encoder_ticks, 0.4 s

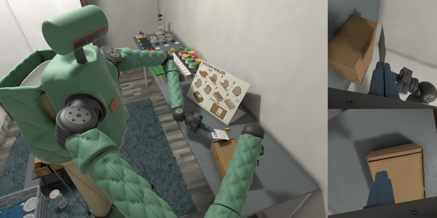R joints 67 44 -73 108 70 -92 -39, 757 -173 154, 9 1 -100, -98 -16 -9, 0. L joints 57 53 -99 130 -40 -50 17, 632 64 127, 83 -54 -13, 17 2 99, 0. Torso joints 732. Base. Camera 424 -737 989, -5 76 -65, 100 2 -5
2806,2550,1214,3279,2841,1005,1606,0,2698,2650,916,3528,1587,1476,2239,0,732,0,0,2048

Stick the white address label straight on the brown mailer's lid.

2806,2549,1213,3280,2840,1005,1608,0,2717,2514,924,3469,1660,1411,2187,0,733,0,0,2048
